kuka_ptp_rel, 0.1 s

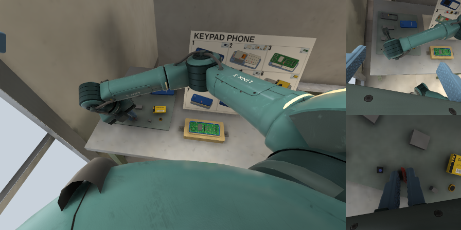R joints 76 5 -95 80 -122 100 70, 488 -31 27, 24 -37 -90, 6 -92 39, 12. L joints 82 34 -20 130 -88 110 42, 350 115 419, 50 -54 -68, -71 -70 3, 110. Torso joints 415. Base. Head -25 52. Camera 97 -32 486, 56 -26 -79, -42 -91 0

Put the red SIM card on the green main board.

R: GRIP(6.2)
